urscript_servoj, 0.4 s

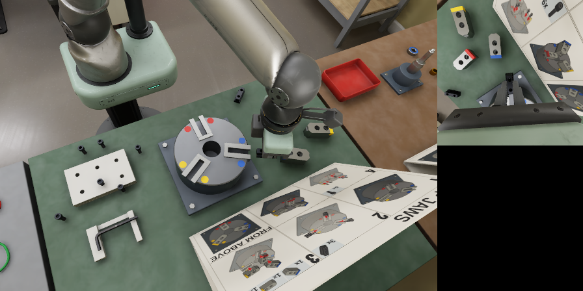R joints -23 26 3 89 2 60 -35, 544 250 113, 6 9 -99, 86 -51 0, 11. Torso joints 430. Base. Camera 692 3 618, -36 27 -89, 45 89 9
servoj([-0.3935, 0.4550, 0.0604, 1.5586, 0.0369, 1.0396, -0.6080])
rq_move(229)
set_torso([0.430])
set_base([0.000, 0.000, 0.0000])

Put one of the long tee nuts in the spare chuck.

servoj([-0.3839, 0.4482, 0.0620, 1.5934, 0.0377, 1.0139, -0.6167])
rq_move(255)
